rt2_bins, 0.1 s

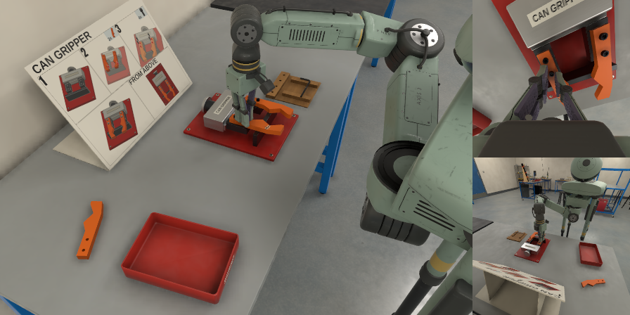R 654 -112 82, 0 0 -100, -18 -98 0, 12. Base. Camera 185 507 712, 44 -55 -71, -79 -62 -2

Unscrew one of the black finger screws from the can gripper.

0 128 127 128 128 128 172 240 128 128 128
